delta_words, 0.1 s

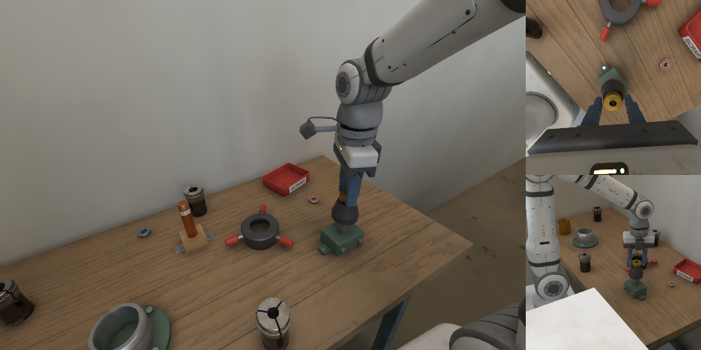R 155 320 410, 0 100 -1, 1 1 100, 41. Base. Camera 468, -4 54 84, 100 7 0

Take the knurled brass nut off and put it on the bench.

R up 1 ccw 28 close 39 B500500500
